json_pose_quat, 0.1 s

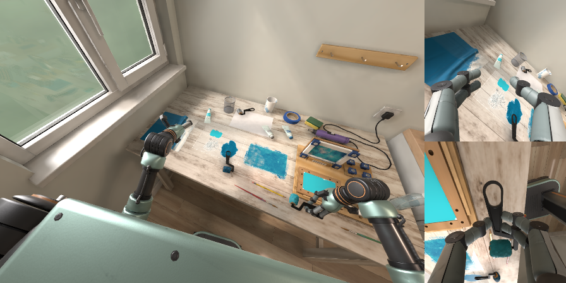R 381 -356 74, 1 15 -99, -97 25 3, 13, tips 0 -13 145, 12 17 145, -12 16 146. L 561 273 234, 87 6 -49, 31 -84 45, 50, tips 0 34 145, 12 -33 146, -12 -33 147. Base. Head 14 52. Camera 125 17 726, 60 15 -79, 24 -97 0
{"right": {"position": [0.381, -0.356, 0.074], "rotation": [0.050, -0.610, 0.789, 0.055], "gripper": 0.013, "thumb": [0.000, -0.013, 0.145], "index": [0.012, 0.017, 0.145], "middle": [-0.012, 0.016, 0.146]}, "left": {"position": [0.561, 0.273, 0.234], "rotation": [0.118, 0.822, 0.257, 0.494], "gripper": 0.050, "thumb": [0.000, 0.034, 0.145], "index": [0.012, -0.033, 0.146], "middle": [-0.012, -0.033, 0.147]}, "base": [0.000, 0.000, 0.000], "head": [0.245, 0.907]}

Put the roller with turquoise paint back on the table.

{"right": {"position": [0.368, -0.347, 0.056], "rotation": [0.053, -0.651, 0.755, 0.051], "gripper": 0.000, "thumb": [0.000, 0.015, 0.128], "index": [0.012, -0.007, 0.133], "middle": [-0.012, -0.006, 0.136]}, "left": {"thumb": [0.000, 0.035, 0.145], "index": [0.012, -0.034, 0.146]}}
